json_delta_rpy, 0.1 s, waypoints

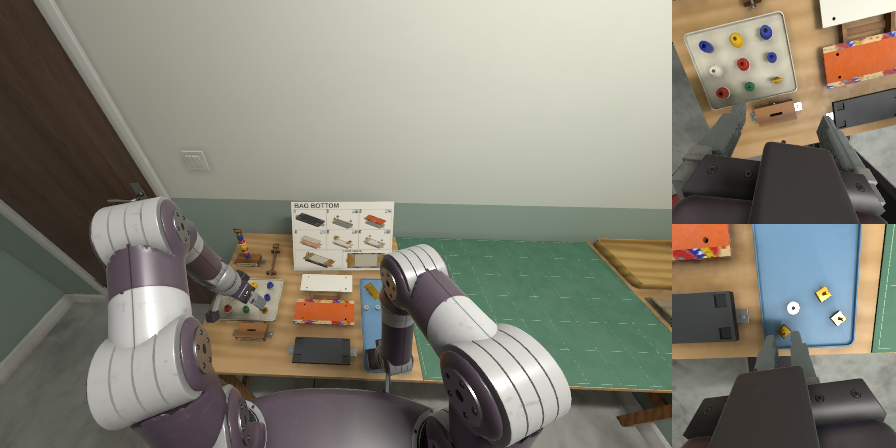R 291 -118 68, 30 4 -95, 13 -99 0, 20. L 411 290 191, 23 -11 -97, -40 -92 1, 94. Base. Camera 25 4 886, 72 2 -69, 3 -100 0

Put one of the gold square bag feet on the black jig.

{"right": {"position": {"x": 10.0, "y": 3.6, "z": -30.6}, "rotation": {"roll": 0.0, "pitch": -0.1, "yaw": 0.3}, "grip": 0.20}, "left": {"position": {"x": -0.3, "y": 0.2, "z": 0.0}, "rotation": {"roll": 0.2, "pitch": -0.2, "yaw": 0.0}}, "base": {"forward": 0.7, "left": -0.2, "turn_left": 0.1}}
